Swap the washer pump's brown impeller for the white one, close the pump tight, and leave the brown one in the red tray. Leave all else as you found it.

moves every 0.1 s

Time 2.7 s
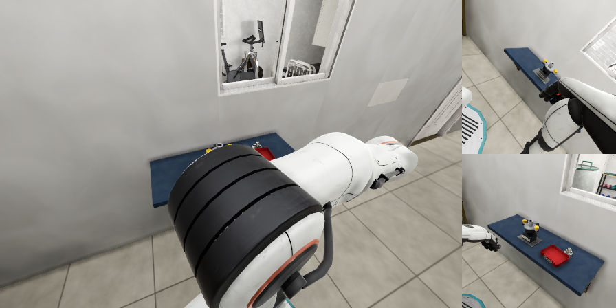C539 R558628348499600500437499578136t521485675i530648677m506649678r482650673l460647646e502533271

hold
B501496500
B504486500
R500500501 B507472500
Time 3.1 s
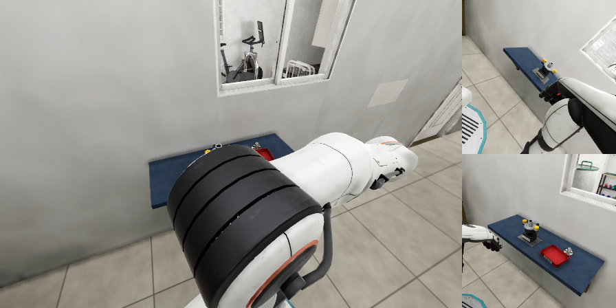C539 R558627348499600501437499578136t521484675i530648677m506649678r482650673l460647646e501533271

B511460500
B513451500
B515445500
B515443500
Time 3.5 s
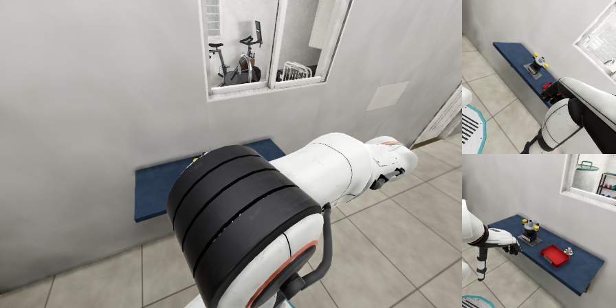C539 R558628348499600501437499578136t521484675i530648677m506649678r482650673l460647646e499533269

B514446500
B513450500
B511458500
B508469501
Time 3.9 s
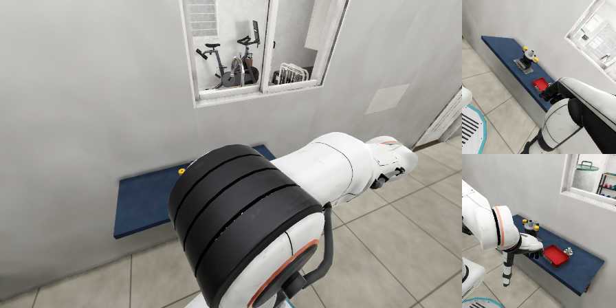C539 R558628348499600500437499578136t521484675i530648677m506649678r482650673l460647646e500533269

B504484501
hold
hold
hold
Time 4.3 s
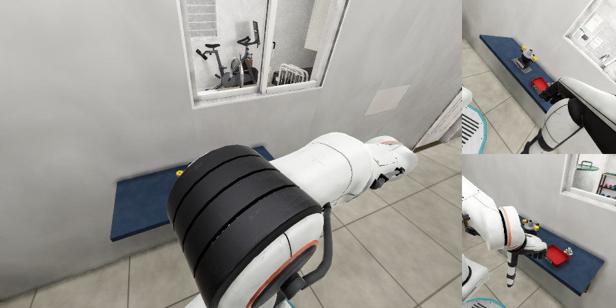C539 R558628348499600500437499578136t521484675i530648677m506649678r482650673l460647646e502533272

hold
hold
hold
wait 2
Ri501500500r500491501l500499501
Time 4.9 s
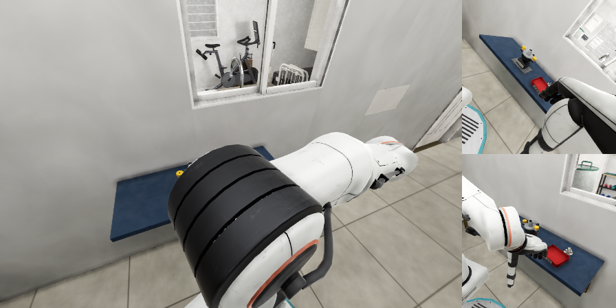C539 R558628348499600500437499578136t521484675i530648677m506649678r482650673l460647646e502533271

Ri502500500m502500500r500454496l502475509
Ri503500500m503500500r502415462l507431500
Rr503426433l510413463
Rr502463432l506443435
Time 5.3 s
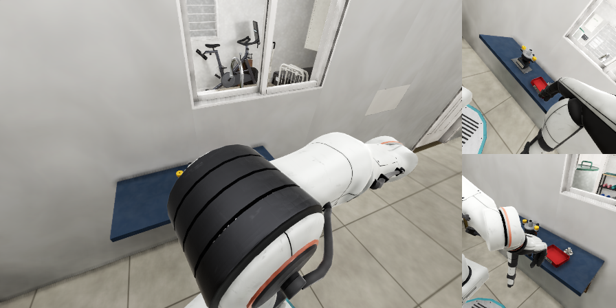C539 R558628348499600500437499578136t521484675i533648677m508649678r484564634l468574642e501533271

Rr501493462l502482444
Rr501499487l500500475
Rr501500497l501500497
Rr501500498l501500497
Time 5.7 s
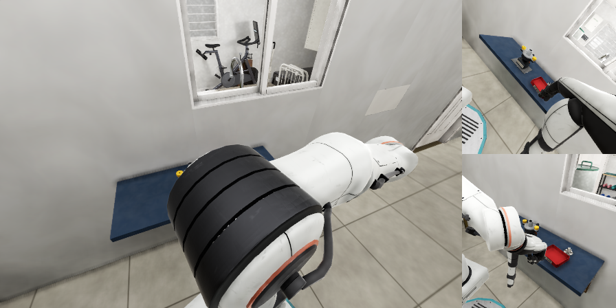C539 R558628348499600500437499578136t521484675i533648677m509649678r486557595l469554588e501533271

Ri501500500r500500498
R500499500e498506499
Re497511498
Re497513498
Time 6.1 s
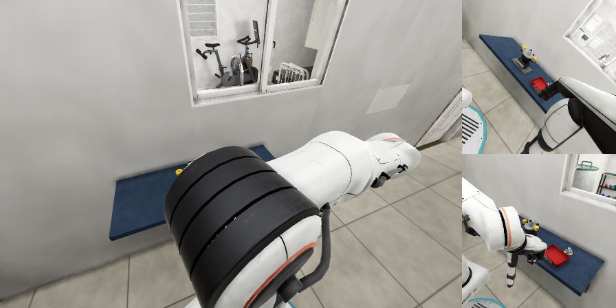C539 R558625348499600500437499578136t521484675i534648677m509649678r486557594l470555585e501532271

Re497514498
Re496517498
R499499500e496519498
Re497520498
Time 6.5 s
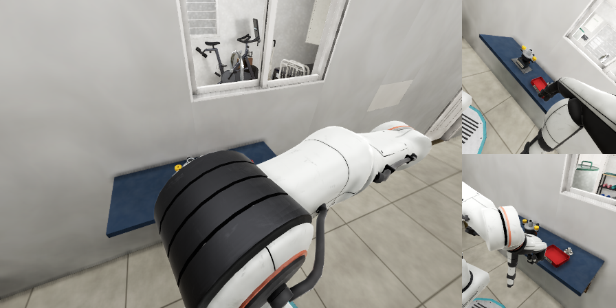C539 R558617348499600501437499578136t521484675i534648677m509649678r486557594l470555585e499532270

Re498520498
Re498520499
Re499520499
Re499520499
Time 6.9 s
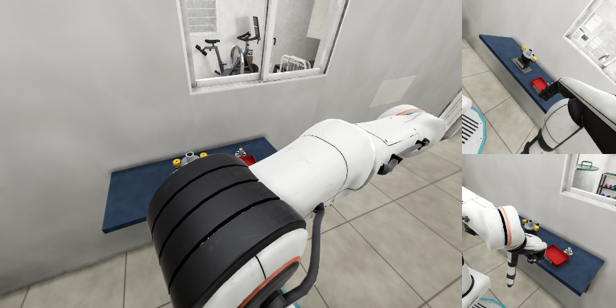C539 R558608348499600501437499578136t521484675i534648677m509649678r486557594l470555585e498532269

Re499520499
Re499520500
Re500519500
R500501500e500516500
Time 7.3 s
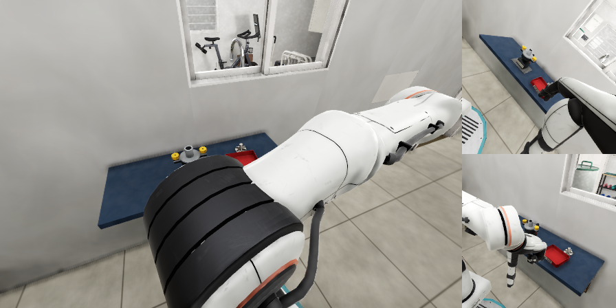C539 R558600348499600501437499578136t521484675i534648677m509649678r486557594l470555585e497533269

Re501512500
Re501509500
hold
hold
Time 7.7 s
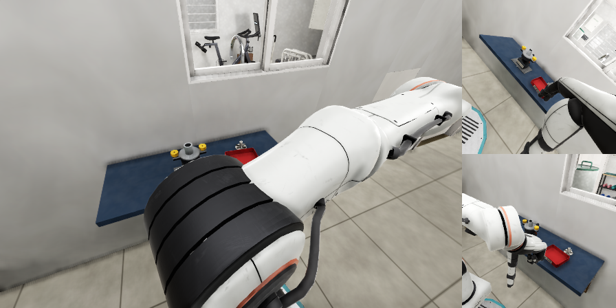C539 R558597348499600500437499578136t521484675i534648677m509649678r486557594l470555585e497534269

hold
hold
hold
R493500505t500503501i500494501m500497500
R484499511t500508501i500489501m500492500
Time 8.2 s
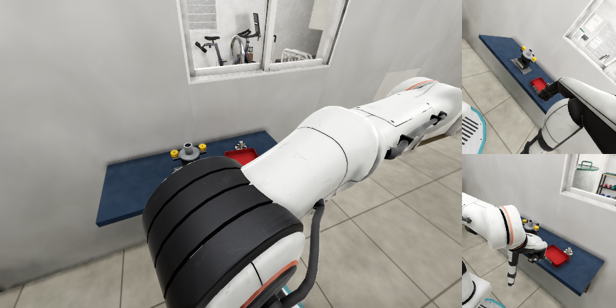C539 R556597350499600500437499578136t521486676i534644678m509647678r486557594l470555585e497534268

R473498518500501500500t500512501i500486500m500488500
R464497524t500512500i500489500m500488500
R458496528501502500500t500512500i500489500m500488500
R455496529t500512500i500487500m500488500
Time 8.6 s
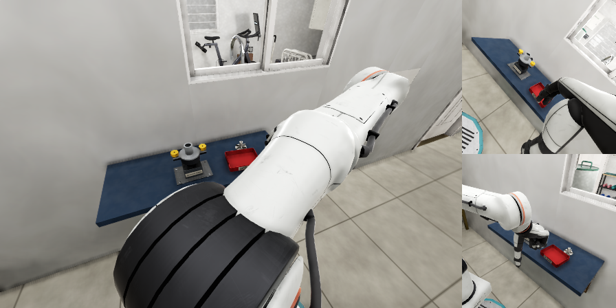C539 R540596360499600499439501579105t522502677i534627678m508631678r486557594l470555585e496535262

R453496530502502500500t500514500i500488500m500488500
R454496530502502500500t500512500i500488500m501488500
R454497530502503501500t500511500i500488500m501488500
R454497531502503501500t500510500i500488500m500488500
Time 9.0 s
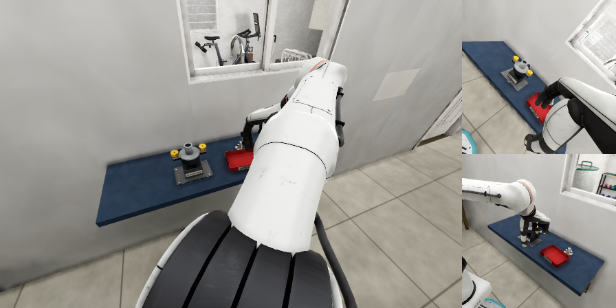C539 R520595373500600498442502581074t522518677i534611678m509615678r486557594l470555585e500535257

R454497531t500510500i500488500m500488500
R455498530503502501500t500509500i500495500m500488500
R454498530503503501500t500509500i500495500m500494500
R453499530502503501500t500508500i500497500m500495500
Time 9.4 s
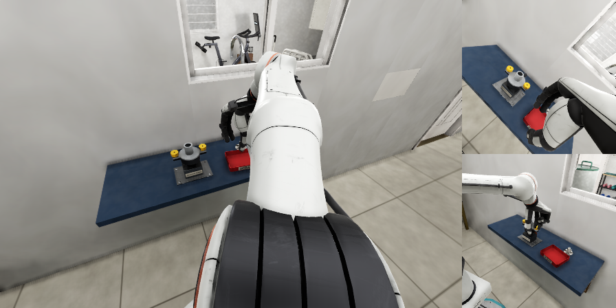C539 R500594386501600498445502583051t522529677i534601678m509603678r486557594l470555585e508534260

R454500530502502501500t500502500i500496500l500500499
R454501530502502501500t501513498i499491499m500491498r500501497l501501497
R455502530502502501500t500502500i500499500m500498500r500500501l501500500
R456503530t500509498i500497499m500496499r500500499l500500499
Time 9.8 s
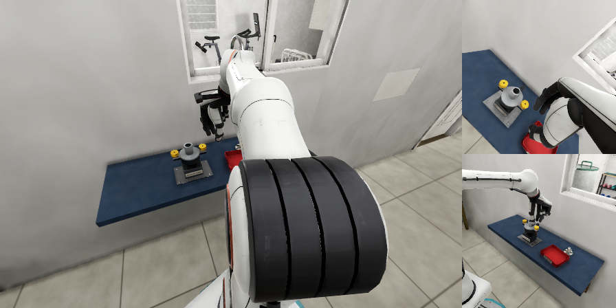C539 R480595399501600498447502585038t522537676i533596678m509597677r486557593l470555584e511532271

R461506526502501501500t499496501i500504500m500503501r500500502l500500501
R469510521
R482511512
R494511505
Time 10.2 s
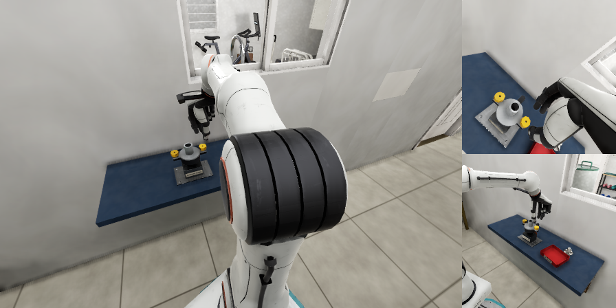C539 R469599407501600499448502585043t521535677i533599678m509599678r486557594l470556584e510532281

R500506501
R501502500501501501500
hold
hold
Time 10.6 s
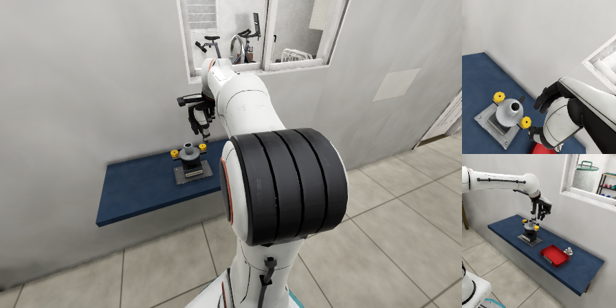C539 R469601407500600500448500586043t521534677i533599678m509599678r486557594l470556584e510532280

hold
hold
R499503499500505500500
R499507499500511500500
R498510498501515500500
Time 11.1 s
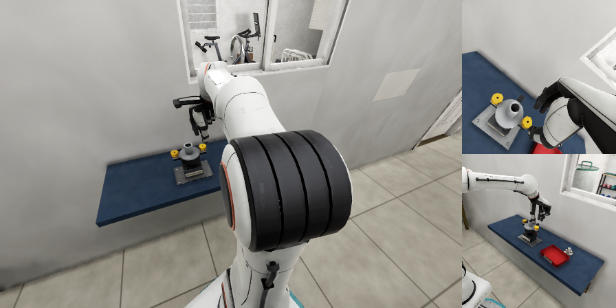C539 R468603407500600500458500591043t521534677i533599678m509599678r486557594l470556584e510532279

R498512498501518500500
R498511499501519500500
R499511500500519500500
R500513499500519500500
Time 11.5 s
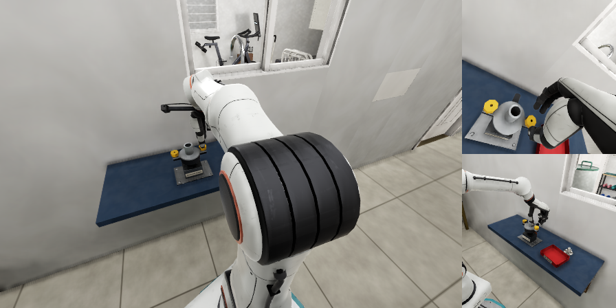C539 R468608407499600500487500599043t521534677i533599678m509599678r486557594l470556584e511532278

R499515499500519500500
R499514499501518499500
R500512500501517499500
R500507500500511500500
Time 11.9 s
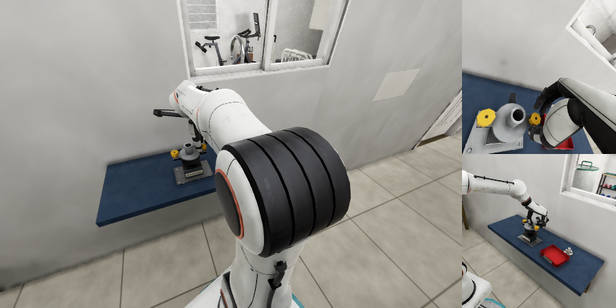C539 R468614407500600501513499599043t521534677i533599678m509599678r486557594l470556584e510532279

hold
hold
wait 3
R501499499
hold
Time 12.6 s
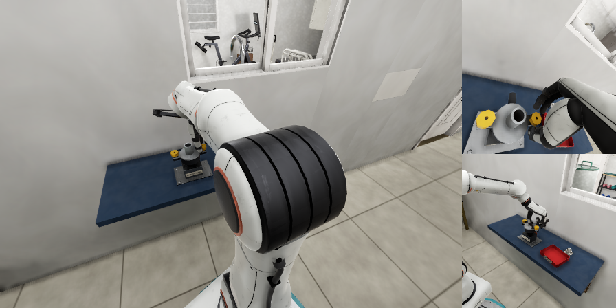C539 R468614407500600500514500599043t521534677i533599678m509599678r486557594l470556584e510532280

hold
hold
Rt500507500i500496500m500494500
Rt500512500i500490500m500489500
Rt500513500i500489500m500488500
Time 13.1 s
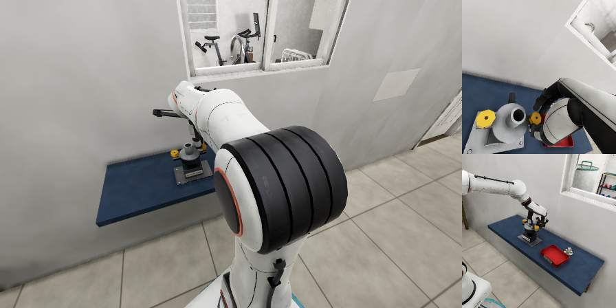C539 R468614407500600500514500599027t521543677i533592678m509591678r486557594l470556584e510532280

Rt500511500i500489500m500488500
Rt501505498i500499499m500497498r500500499
Rt502520493i499493497m499491495r500500496l500500497
Rt504533487i497487495m499485492l501500496
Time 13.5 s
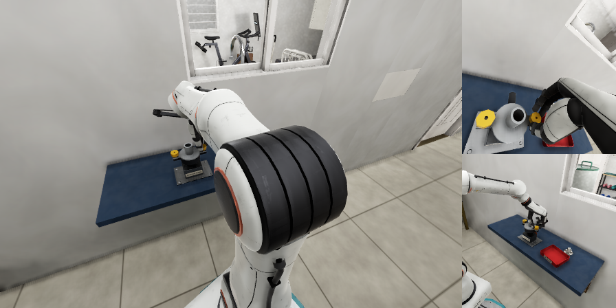C539 R468614407500600500514500599023t521545676i534590678m509589678r486557591l470556582e510532280

Rt504536485i497484494m499483492r500500496l501501496
R500500499500494500500t504536486i497482494m499481492r500500496l501501496
R500500500500484500500r500500496
R501500500500478500500r500501496l501501497
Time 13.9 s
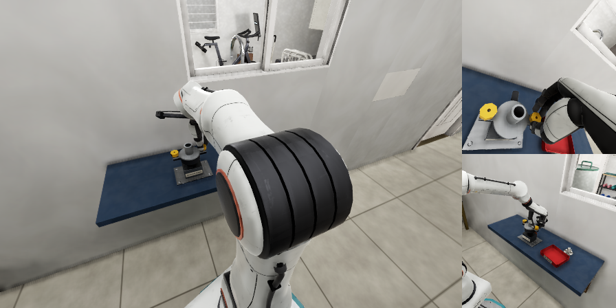C539 R468614407500600500498500600021t522547676i533589677m508588678r486557586l470557578e510532279

R501501499500476500500r500501496l500501497
R501501499500476500500
R501501499500477500500r499501496l500501497
R501502499500477500500
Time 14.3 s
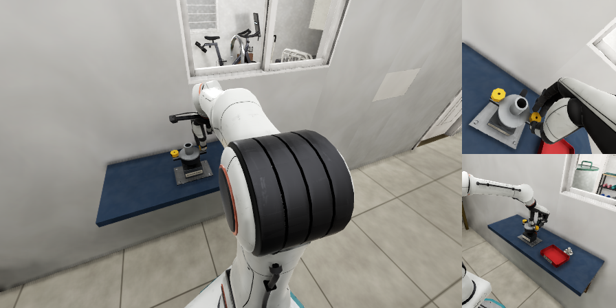C539 R468614407501600500462500593021t522547676i533589677m508588678r486558582l470558574e510532279

R501502500500476501500
R501503499499476501500t502535486r500502498l500501498
R501503499499477500500
R501503499499476500500
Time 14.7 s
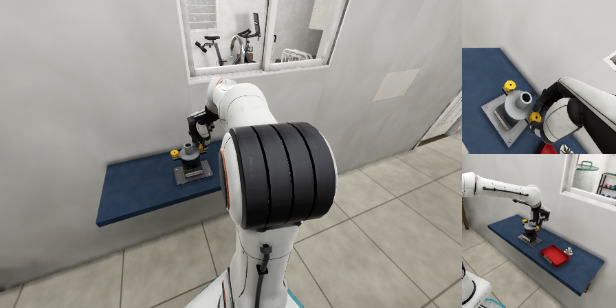C539 R468614407501600501432500573021t523547676i533589677m508588678r486560580l469559572e510532284

R500503499499479501500
R500503499499488501500
R500503499
hold
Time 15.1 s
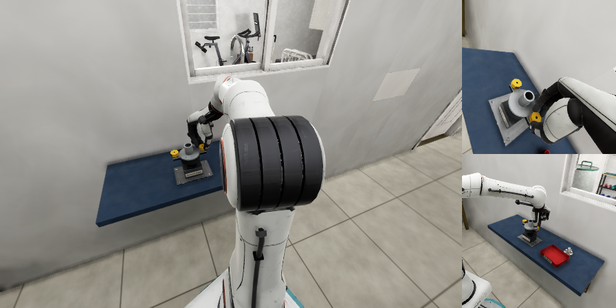C539 R468614407500600501421499562021t523546676i533589677m508588678r486560580l469559572e509533289

hold
Rt500522493i499489497m500489496
R500502499t500504499i500498499m500498499
Rt500499500i500501500m500501500
Rt500499500i499502500m500501500
Rt500499500i499502500m500502500
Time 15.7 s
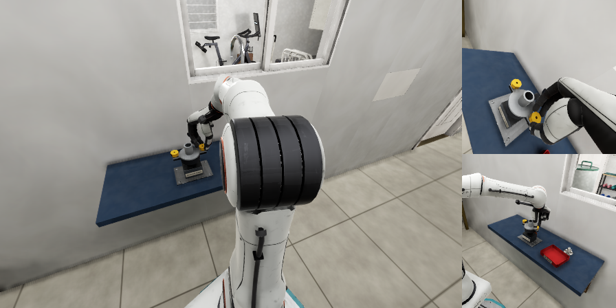C539 R468614407500600501422499562025t523544676i533591677m508590678r486560580l469559572e510533289

Rt500498500i500502500m500502500
Rt500491500i500508500m500508500r500499502l501498503
R499501499t499488500i500510500m500511500r500499505l500498505
R498500501t499492500i500506500m501508500r500499505l501497508
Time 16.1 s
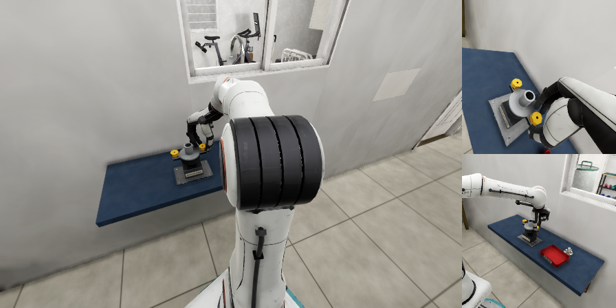C539 R468615407500600500422500562045t522534677i533601677m508599678r486559583l469557576e510533289

R496499503t499498500i500501500m501502500r500498509l501498507
R495499504i500498500l500500504
R496499504m500499500r500499506l500500502
R498500505l500500503
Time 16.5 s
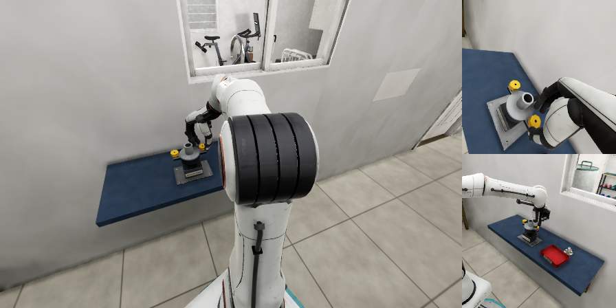C539 R466615409500600500422500562046t522532677i533599677m509599678r486557592l469556582e509533291

R499500510r500500503
R499499517l501500502
R494500519t499506499
R486500516t499510499
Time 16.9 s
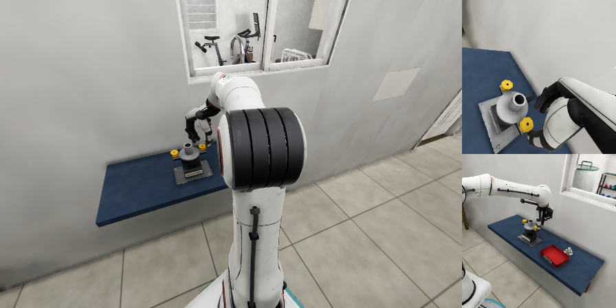C539 R464615416500600500421500562051t518527677i533599677m509599678r486557594l470556584e508534297

R479500506t502512499
R476500495t505511499
R483499484t509508499
R492499476t512502500
